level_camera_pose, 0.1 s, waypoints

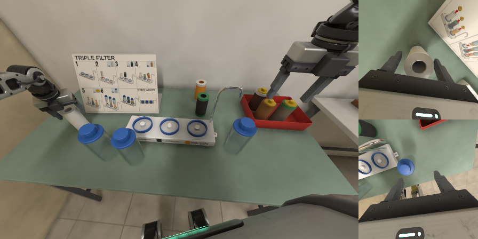R 298 198 267, 0 100 0, 98 0 -18, 78. L -498 391 391, -10 98 18, 88 0 48, 81. Base. Head -12 48. Camera 490, 0 74 67, 100 0 0
R575550317500600500598500482078 L376598348490598518588500548081 B500500500 E500500

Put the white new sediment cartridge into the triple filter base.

R574549317500600500598500481078 L376598348490598518588500547041 E501497
